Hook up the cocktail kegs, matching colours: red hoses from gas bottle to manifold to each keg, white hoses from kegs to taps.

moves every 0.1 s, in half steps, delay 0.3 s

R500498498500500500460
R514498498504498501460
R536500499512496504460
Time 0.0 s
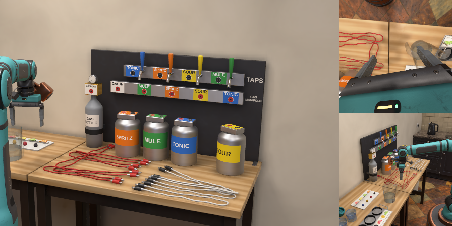C514 R355625707500600500400500503110

R564510501520494505460
R582522503527490506460
R590542508532488504500
R589560510532488502500
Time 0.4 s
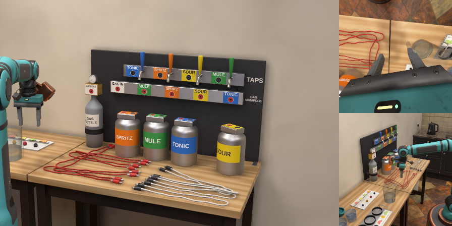C514 R358625708499600504400499501053

R581580511531490498500
R571594512527490496500
R551598509521492495500
R535596507515496496500
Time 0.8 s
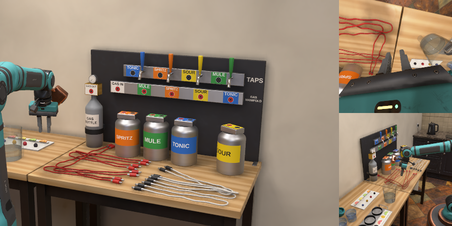C514 R372632709495598520400496495024

R518584502508498497500
R506570499
R500546498
R498522498
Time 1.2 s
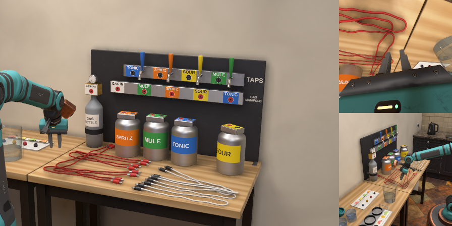C514 R382649711496594532401499489024

hold
hold
hold
hold
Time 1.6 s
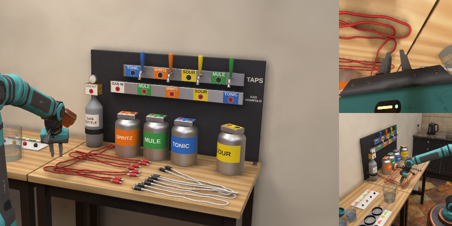C514 R383659711497594534401500489024

hold
hold
R500496498
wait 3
R498524500
R496550499
R496560499
R498546500
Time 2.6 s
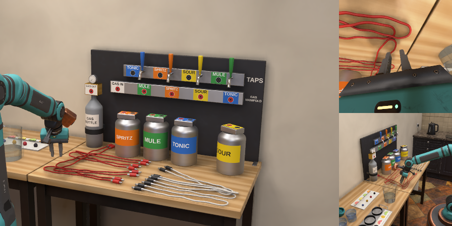C514 R383659711497594534401500489024

R500530498
R500520498
hold
R500502498
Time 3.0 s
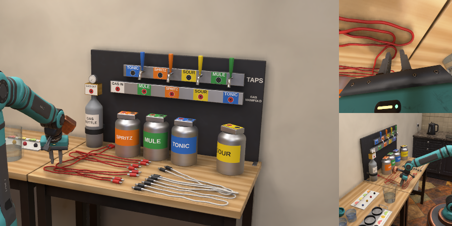C514 R383668711497594534401500489024

hold
R500498498
hold
R500498500500500500476
hold
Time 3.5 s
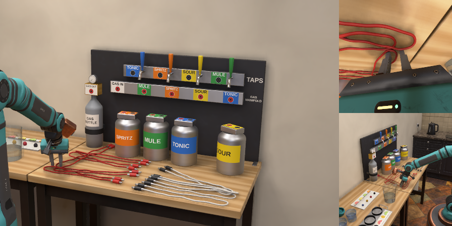C514 R383671711497594534401500489024

hold
hold
hold
hold
R500480498
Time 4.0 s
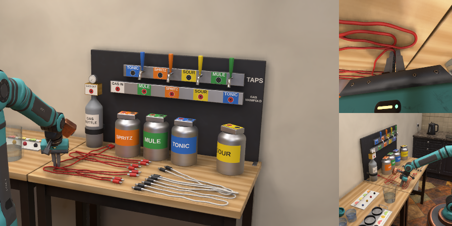C514 R383671712497594534401500489005

R500458498
R503432505498500502500
R509420509495500505500
R516406518493500507500
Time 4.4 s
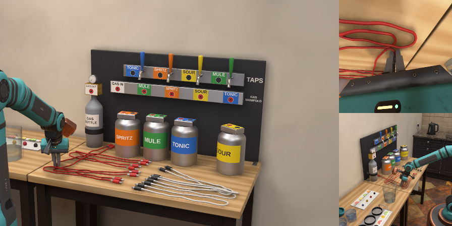C514 R383669712497594534401500489005

R517398521491500507500
R521394525491500507500
R524396528491500507500
R526398530493500507500
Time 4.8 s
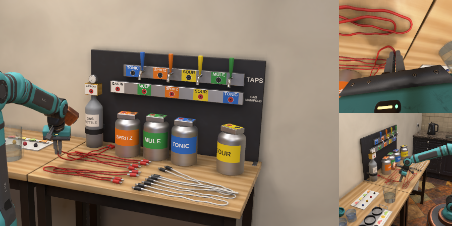C514 R385655714494595531401497489005

R528396532493500507500
R528396532493500505500
R528398532491500505500
R526398532491500505500
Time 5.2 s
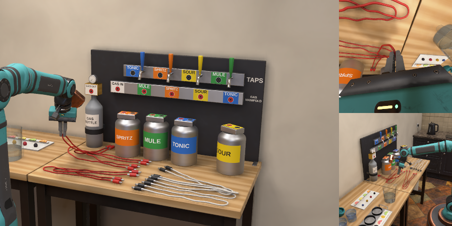C514 R389636719490596526401492490005

R526396532491500507500
R526396532493500507500
R526396530493500507500
R526398530493500507500
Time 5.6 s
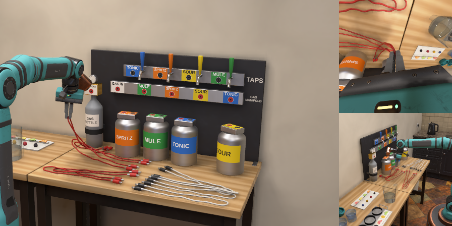C514 R394618725486597521401488490005

R526398532493500505500
R526398532494500503500
R528396532
R528396532
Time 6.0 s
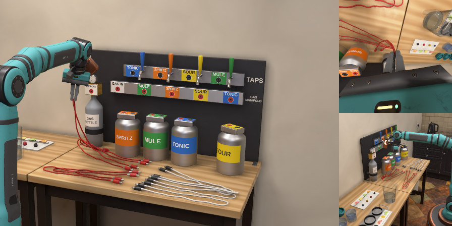C514 R399599731482597516402483491005

R526396532
R522396529
R521394525
R514396518
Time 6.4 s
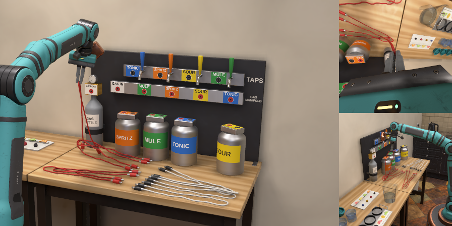C514 R405581737481597514402482491005

R507400509
R500414502
R497430495
R497456495
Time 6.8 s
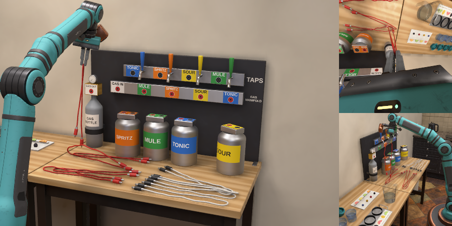C514 R408562742481597514402482491005

hold
hold
hold
hold
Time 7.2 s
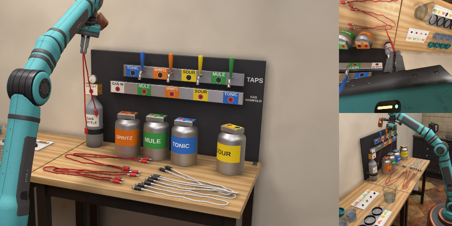C514 R408551742481597514402482491005

hold
R496496497
R496496497502500500500
hold
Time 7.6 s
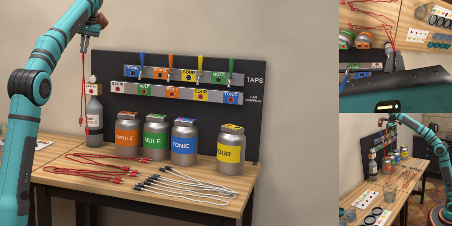C514 R408551742481597514402482491005

hold
hold
hold
hold
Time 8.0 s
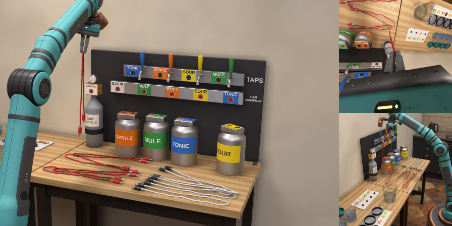C514 R408551742481597514402482491005

hold
hold
hold
hold
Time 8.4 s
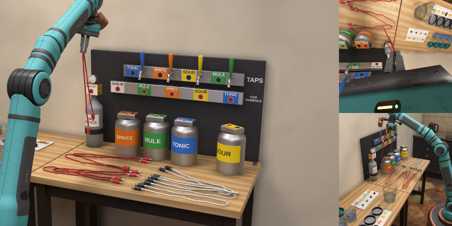C514 R408551742481597514402482491005

hold
hold
hold
hold
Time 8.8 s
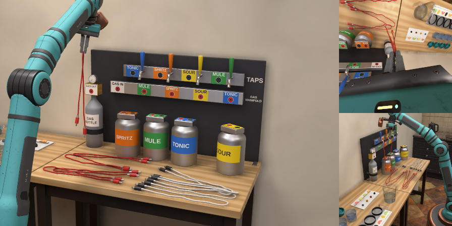C514 R408551742481597514402482491005

hold
hold
hold
hold
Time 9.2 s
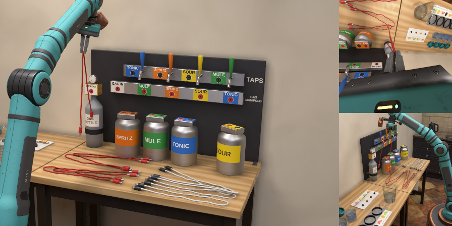C514 R408551742481597514402482491005

hold
hold
hold
hold
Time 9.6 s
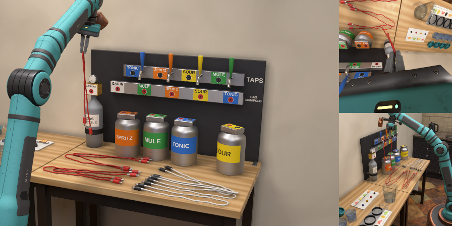C514 R408551742481597514402482491005

hold
hold
hold
hold
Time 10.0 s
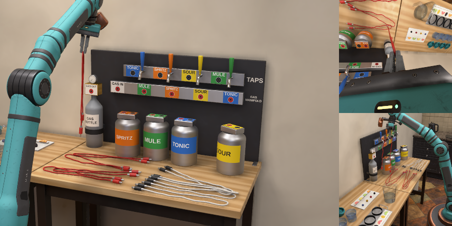C514 R408551742481597514402482491005

hold
hold
hold
hold
